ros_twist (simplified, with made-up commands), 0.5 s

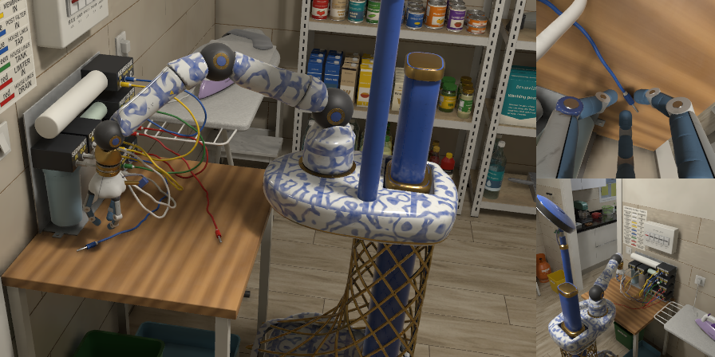R 602 286 79, 10 -1 -99, 9 100 0, 25, tips 0 -20 147, 18 10 147, -18 10 147. Base. Camera -54 1747 1075, 14 -87 -48, -98 -18 4

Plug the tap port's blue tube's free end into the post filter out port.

twist: {linear: {x: 0.013, y: -0.001, z: -0.023}, angular: {x: 0.00, y: 0.00, z: 0.00}}
gripper: {position: 0.025}
thumb: {thumb_x: 0.000, thumb_y: 0.000, thumb_z: 0.000}
index: {index_x: 0.000, index_y: 0.000, index_z: 0.000}
middle: {middle_x: 0.000, middle_y: 0.000, middle_z: 0.000}
cmd_vel: {linear: {x: 0.000, y: 0.000}, angular: {z: 0.000}}
